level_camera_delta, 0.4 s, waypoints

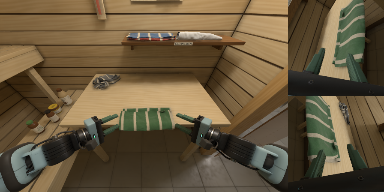R 165 393 260, -70 26 67, 0 -94 35, 49. L -134 395 258, 70 26 67, 0 93 -36, 48. Base. Head 0 42. Camera 1261, 0 67 74, 100 0 0

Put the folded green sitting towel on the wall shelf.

R507532462534502499503 L494529463534499500503 E499500
